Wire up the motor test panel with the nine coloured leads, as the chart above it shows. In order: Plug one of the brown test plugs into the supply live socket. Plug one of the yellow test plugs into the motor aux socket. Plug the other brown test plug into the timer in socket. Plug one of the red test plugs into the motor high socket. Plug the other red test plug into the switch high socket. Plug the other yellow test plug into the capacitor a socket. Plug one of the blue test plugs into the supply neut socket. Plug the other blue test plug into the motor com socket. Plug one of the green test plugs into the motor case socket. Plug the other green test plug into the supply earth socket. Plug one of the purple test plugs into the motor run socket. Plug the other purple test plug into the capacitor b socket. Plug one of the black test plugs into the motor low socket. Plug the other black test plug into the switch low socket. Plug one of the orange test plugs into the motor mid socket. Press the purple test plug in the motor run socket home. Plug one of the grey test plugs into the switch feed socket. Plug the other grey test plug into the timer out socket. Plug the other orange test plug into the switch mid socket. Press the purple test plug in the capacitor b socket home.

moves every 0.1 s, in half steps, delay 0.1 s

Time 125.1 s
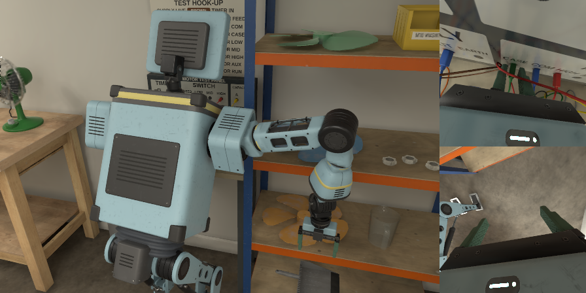C526 R581726493500600500593500464110e580597472 L454668680518576563596500472024e369642635

L485446449e486472502
L481436433500502500500e482468502
L483458417500516500500
L488486410500534500500
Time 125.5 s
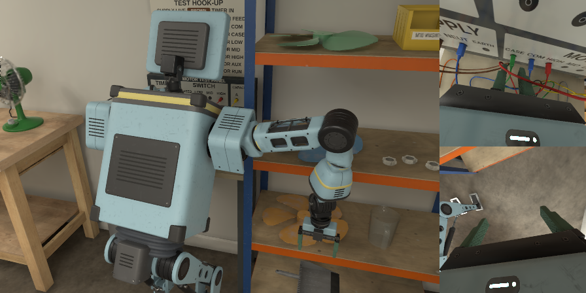C526 R581726493500600500593500464110e580597472 L451657668520575563595500470024e365637635

L498510423498556500500
L510520439498574500500
L517524448500582500500
L519524448500584500500e444496466
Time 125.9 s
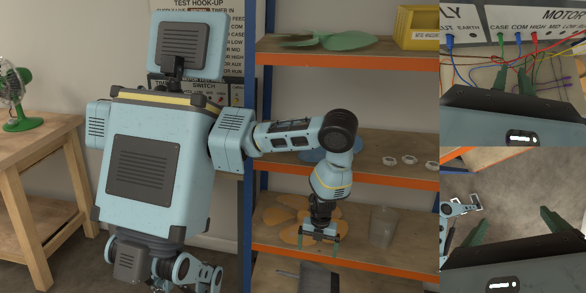C526 R581726493500600500593500464110e580597472 L451659652545575548573500432024e351638628

L519524448498584498500
L519522450498584498500
L519522452500584498500
L517522450500584498500
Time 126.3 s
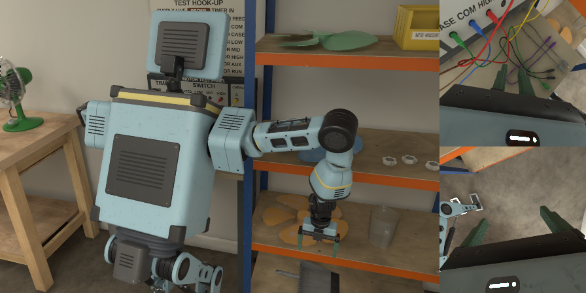C526 R581726493500600500593500464110e580597472 L455664641564576513520500402024e346638624

L517522450500584498500
L517522450500582500500
L517522446500582500500
L514522439498584500500e566518531
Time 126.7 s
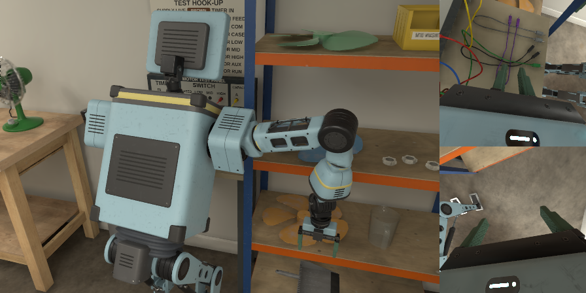C526 R581726493500600500593500464110e580597472 L459669629558575468452500412024e354643628

L511522431498584500500
L508522424500582498500
L510522427500582498500
L512522439500582500500
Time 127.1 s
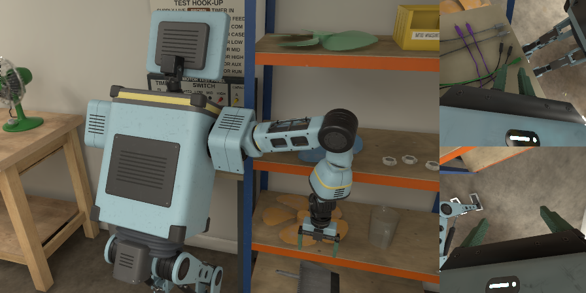C526 R581726493500600500593500464110e580597472 L461674615533575442413500450024e371648634

L519522464500580500500
L522520487500574500500e609496515
L519514494500554500500e584492507
L511508493502534500500
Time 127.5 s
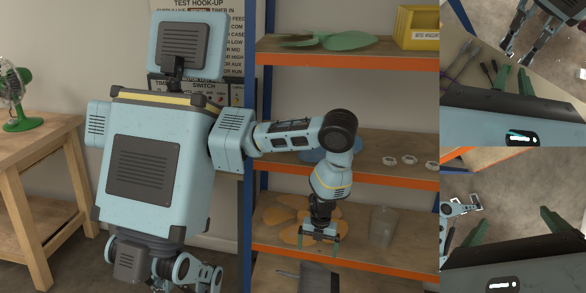C526 R581726493500600500593500464110e580596472 L465678609497574433400500505024e393649637

L503506494502518500500
Le507486505
L500502500500502500500
hold
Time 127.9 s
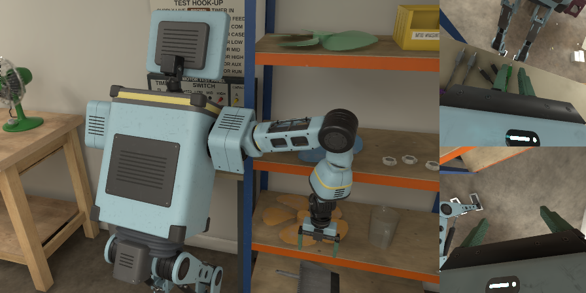C526 R581726493500600500593500464110e580597472 L466679608488575434401499517024e396647637

hold
hold
L501520496
L501540494
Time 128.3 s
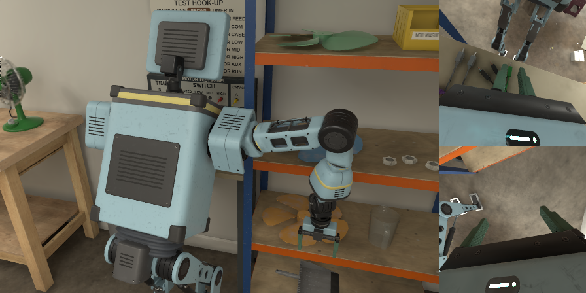C526 R581726493500600500593500464110e580597472 L466680608489575434401500517024e396648637

L499556490
L499560490
L499550492
L501532496500500498500
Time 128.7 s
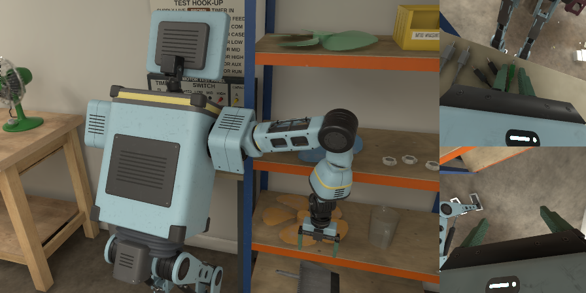C526 R581726493500600500593500464110e580597472 L466692606488574434401499517024e396654635

L500516498
hold
hold
L500500500500500500476
hold
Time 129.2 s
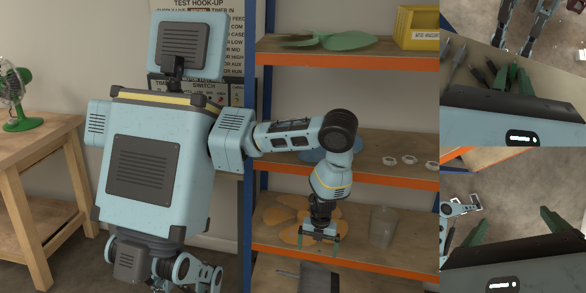C526 R581726493500600500593500464110e580597472 L466694605489574434401500517024e396655634

hold
hold
hold
hold
L498478500
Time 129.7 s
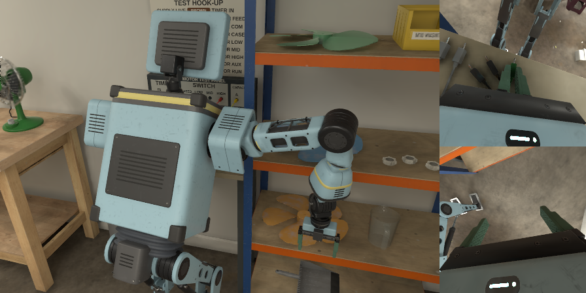C526 R581726493500600500593500464110e580597472 L466694605489574434401500517011e396655634

L496454497500496500500e493476509
L490432499500480500500e466466512
L481424506500460500500
L472444527500440500500
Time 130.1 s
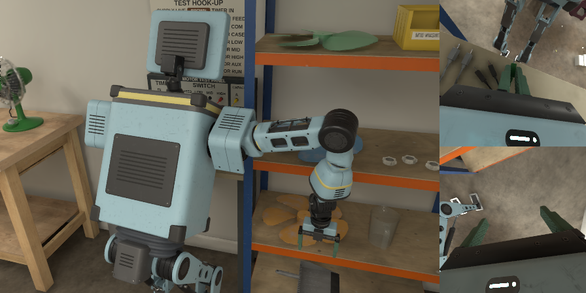C526 R581726493500600500593500464110e580597472 L463679606503575434400500496011e388649636

L469470548498426500500
L471486563498418500500
L474490571498418500500e389482471
L476490573498418500500e400476466
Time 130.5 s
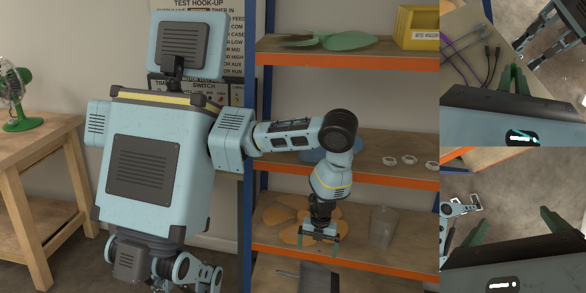C526 R581726493500600500593500464110e580597472 L458677618536574444416500446011e364646632

L474488571500418500500e408474461
L471488567500418500500
L470490560500418500500
L470490559500418500500
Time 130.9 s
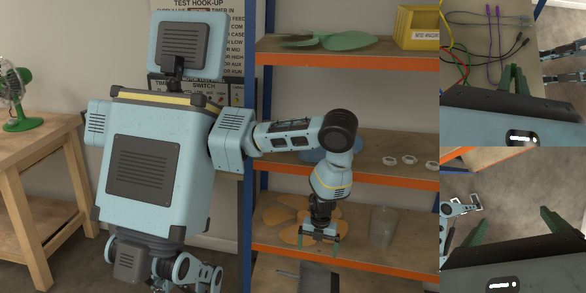C526 R581726493500600500593500464110e580597472 L451674634564574480470500405011e345641623

L470490557500418500500
L470490557500420500500
L470490555500422500500
L470490555500422500500
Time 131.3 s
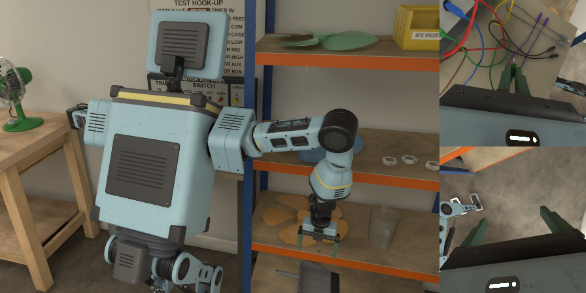C526 R581726493500600500593500464110e580597472 L445672645565574515522500402011e335637616

L470490555500420500500
L468490558498418500500e516498514
L468490558498418500500
L469490562500418500500
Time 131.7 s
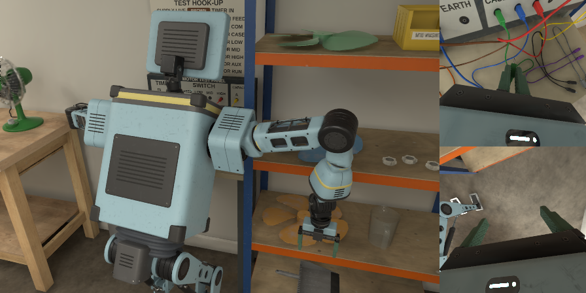C526 R581726493500600500593500464110e580597472 L438669658542574552578499437011e338637618

L473492567500420502500
L486500575500440502500
L503508579500464502500
L509512566500482500500
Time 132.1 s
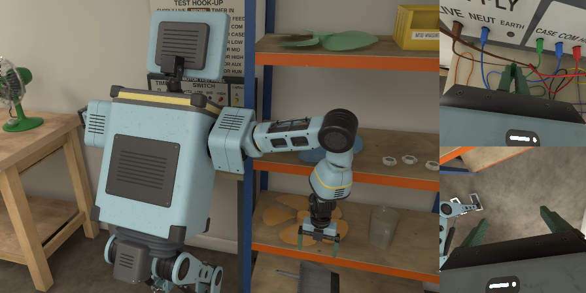C526 R581726493500600500593500464110e580597472 L436670674519575564596500471011e349641626

L510510544
L507506523
L504502513
hold
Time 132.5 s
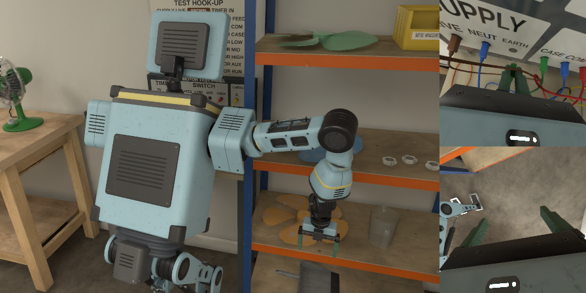C526 R581726493500600500593500464110e580597472 L437671679519574564596499472011e353642628

hold
hold
L498500500
L498498502
L496496503
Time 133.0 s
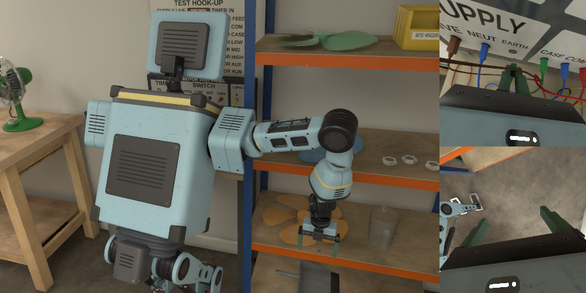C526 R581726493500600500593500464110e580597472 L437670679519574564596499472011e352642627

L496494503
L494494503
L494494503500500502500
L496494503
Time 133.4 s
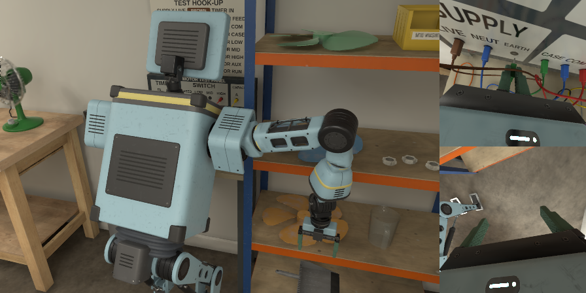C526 R581726493500600500593500464110e580597472 L436669680519575564596500472011e352642627

L501498506e500492502
L503500510
L503500510
L503500510
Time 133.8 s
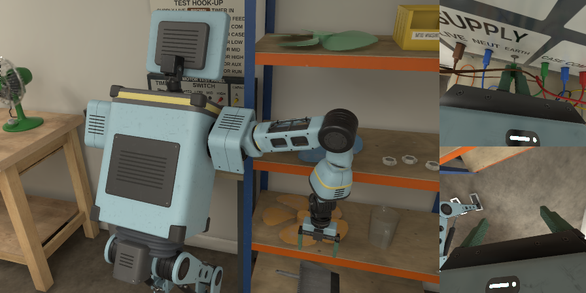C526 R581726493500600500593500464110e580597472 L436669682519575564596500472011e352641628

L505500511
L505500511
L505500511
L506500515
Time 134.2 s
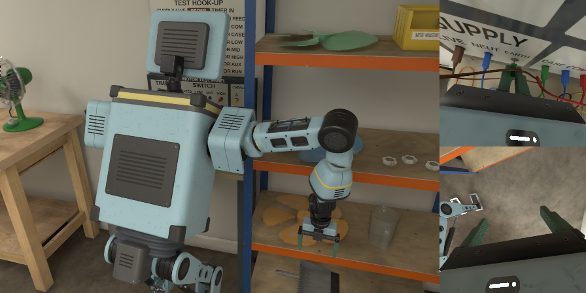C526 R581726493500600500593500464110e580597472 L436669684518575563596500472011e353641628

L506500515
L506500515
L506500519
L508500519
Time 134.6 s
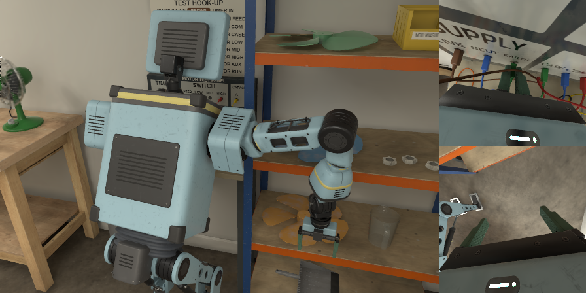C526 R581726493500600500593500464110e580597472 L437669685518575563596500472011e354641629

L506500515
hold
hold
L501500504
L500500498
